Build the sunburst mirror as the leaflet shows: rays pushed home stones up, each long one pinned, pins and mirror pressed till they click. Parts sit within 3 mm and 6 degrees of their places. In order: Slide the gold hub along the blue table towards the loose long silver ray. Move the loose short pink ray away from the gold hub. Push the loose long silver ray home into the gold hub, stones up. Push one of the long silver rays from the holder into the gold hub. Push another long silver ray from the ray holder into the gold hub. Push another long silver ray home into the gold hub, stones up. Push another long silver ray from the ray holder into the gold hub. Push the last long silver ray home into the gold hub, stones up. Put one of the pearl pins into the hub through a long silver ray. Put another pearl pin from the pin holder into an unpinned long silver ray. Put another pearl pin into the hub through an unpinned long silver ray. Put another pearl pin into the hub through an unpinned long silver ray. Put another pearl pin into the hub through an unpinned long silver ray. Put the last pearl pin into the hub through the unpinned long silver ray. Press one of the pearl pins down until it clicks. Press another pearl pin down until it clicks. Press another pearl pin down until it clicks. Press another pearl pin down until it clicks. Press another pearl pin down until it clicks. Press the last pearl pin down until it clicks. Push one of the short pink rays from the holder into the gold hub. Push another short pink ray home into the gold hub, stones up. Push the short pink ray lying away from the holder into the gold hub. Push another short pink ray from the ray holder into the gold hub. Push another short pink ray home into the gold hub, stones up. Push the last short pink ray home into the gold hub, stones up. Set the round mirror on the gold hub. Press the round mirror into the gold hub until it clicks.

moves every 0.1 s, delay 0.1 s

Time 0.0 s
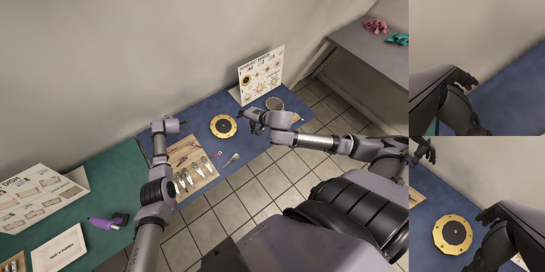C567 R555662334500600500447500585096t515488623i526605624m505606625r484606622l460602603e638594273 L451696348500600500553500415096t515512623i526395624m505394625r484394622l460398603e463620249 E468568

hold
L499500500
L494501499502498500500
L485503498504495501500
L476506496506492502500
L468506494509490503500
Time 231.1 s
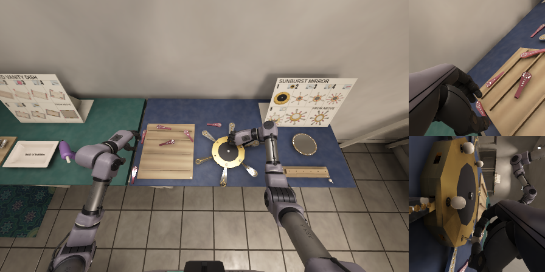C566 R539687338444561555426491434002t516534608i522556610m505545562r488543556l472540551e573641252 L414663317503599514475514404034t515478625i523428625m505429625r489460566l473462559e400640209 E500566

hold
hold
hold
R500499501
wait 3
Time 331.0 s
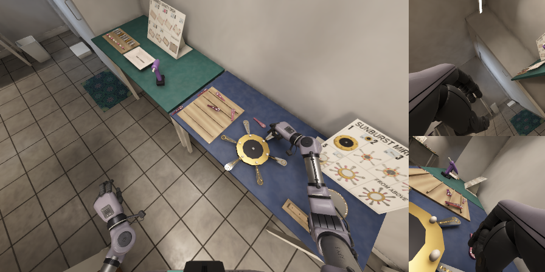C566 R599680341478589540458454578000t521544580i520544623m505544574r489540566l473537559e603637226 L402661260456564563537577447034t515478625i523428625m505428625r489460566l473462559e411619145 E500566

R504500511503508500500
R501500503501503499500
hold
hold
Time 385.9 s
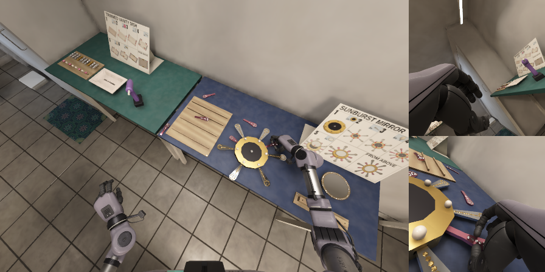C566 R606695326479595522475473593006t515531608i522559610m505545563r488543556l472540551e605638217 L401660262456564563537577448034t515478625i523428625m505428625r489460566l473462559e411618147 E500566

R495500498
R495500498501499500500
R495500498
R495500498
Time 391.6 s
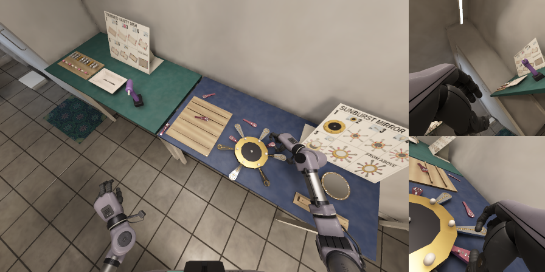C566 R600684324479595522474473593018t515523608i523569610m505543574r489540566l473538560e608637211 L401660262456564563537577448034t515478625i523428625m505428625r489460566l473462559e411618147 E500566

hold
hold
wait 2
R505500502498503498500t501502500i500497500
R512500505494505495500t501505500i500495500
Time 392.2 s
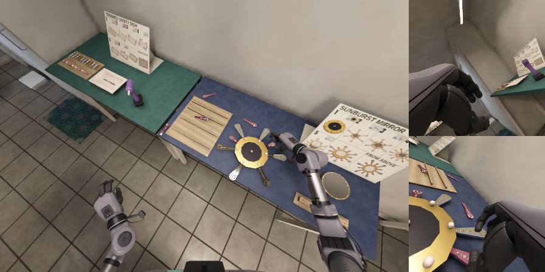C566 R600683324478595522474473593018t515523608i523569610m505543574r489540566l473538560e608636211 L401660262456564563537577448034t515478625i523428625m505428625r489460566l473462559e411618147 E500566

R521501509488509491500i499495500
R527503512485512488500t500503500i500495500
R522506510487511488500i500495500
R515508506491508491500t500501500
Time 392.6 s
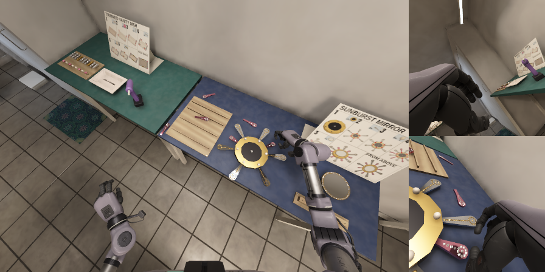C566 R609684327492599509484490598011t516528609i522564610m505543574r489540566l473538560e604638219 L401660262455564563537577448034t515478625i523428625m505428625r489460566l473462559e411618147 E500566

R507506502495504495500t500502500
Rt500504500
Rt500501499i500498499
Rt500505498i499494497m500500498r500500498l500500498
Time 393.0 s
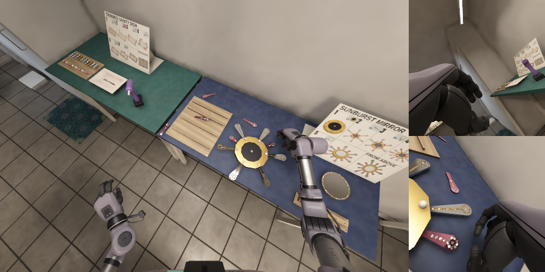C566 R613686328500600500491500600007t516530609i522560610m505543574r489540566l473538560e599640225 L401660262455564563537577448034t515478625i523428625m505428625r489460566l473462559e411618147 E500566

R500501499t500502500i500501500m500500501r500501500l500499500
R500507499i500502501m500500501r500500501l500500501
R499515500m500500501r500500501l500500501
R498519500500500501500
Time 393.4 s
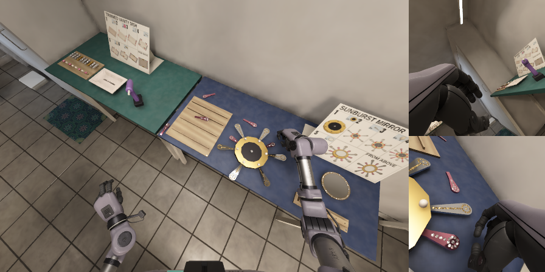C566 R613687328501600500491500600003t516533608i522559609m505543574r489540566l473537559e599640225 L401660262456564563537577448034t515478625i523428625m505428625r489460566l473462559e411618147 E500566

R498520499
R499517500
R499514500
hold
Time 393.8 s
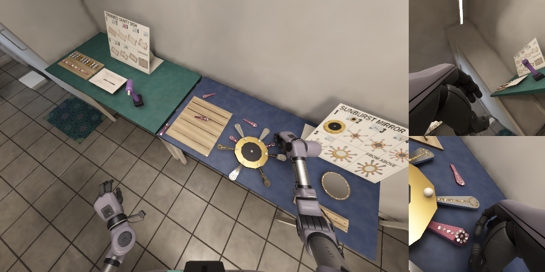C566 R613696328500600500491500600003t516533608i522560610m505543574r489540566l473538560e596641226 L401660262456564563537577448034t515478625i523428625m505428625r489460566l473462559e411618147 E500566

R500502500
R501500500
hold
hold
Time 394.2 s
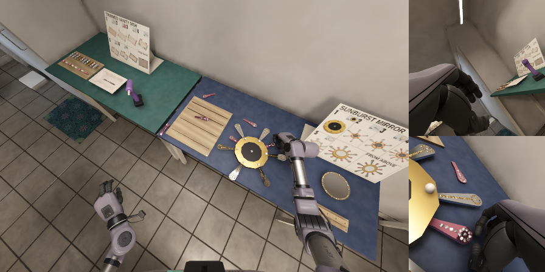C566 R613698328500600500491500600003t516533608i522560610m505543574r489540566l473538560e595642226 L401660262456564563537577448034t515478625i523428625m505428625r489460566l473462559e411618147 E500566

hold
hold
R501500500
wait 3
R499500500
R497500499
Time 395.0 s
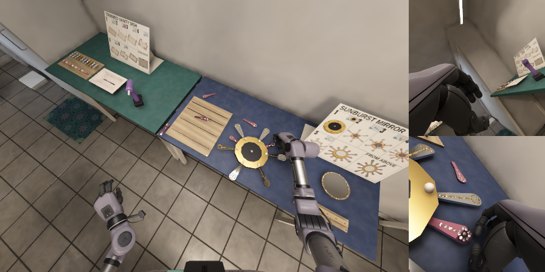C566 R613698328500600500491500600003t516533608i522560610m505543574r489540566l473538560e595642226 L401660262456564563537577448034t515478625i523428625m505428625r489460566l473462559e411618147 E500566

R495500498
R495500498
R495500499
R495500499
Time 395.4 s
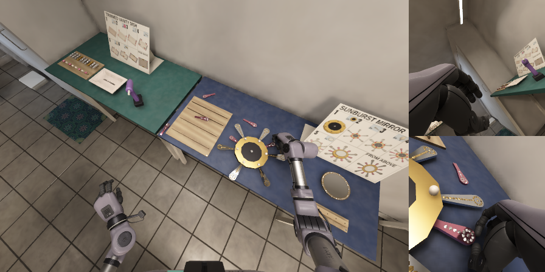C566 R611698327500600500491500600003t516533608i522560610m505543574r489540566l473538560e595642225 L401660262456564563537577448034t515478625i523428625m505428625r489460566l473462559e411618147 E500566

R495500498
R495500498
R496501499
hold
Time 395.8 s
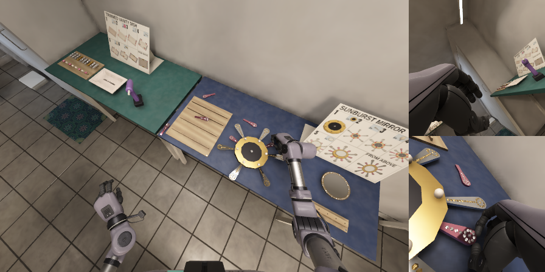C566 R609697327500600500491500600003t516533608i522560610m505543574r489540566l473538560e593643224 L401660262456564563537577448034t515478625i523428625m505428625r489460566l473462559e411618147 E500566

R500500500
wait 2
R503499501i500501500
R507496501
R505485501
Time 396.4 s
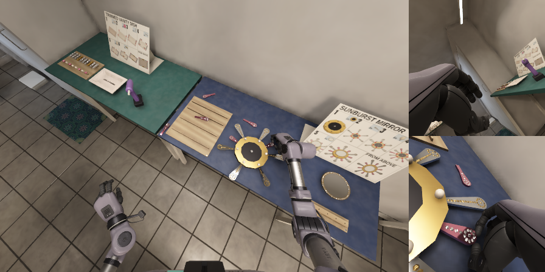C566 R609697327500600500491500600004t516533608i522560610m505543574r489540566l473538560e594643224 L401660262456564563537577448034t515478625i523428625m505428625r489460566l473462559e411618147 E500566

R502476500
R500475500i500499500
R500481500
R500489500
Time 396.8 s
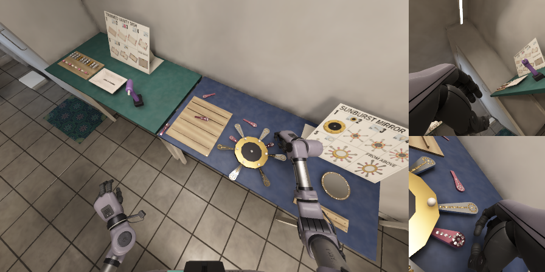C566 R611689327500600500491500600004t516533608i522561610m505543574r489540566l473538560e597641224 L401660262456564563537577448034t515478625i523428625m505428625r489460566l473462559e411618147 E500566

hold
hold
hold
R500493501t500498500i500502500
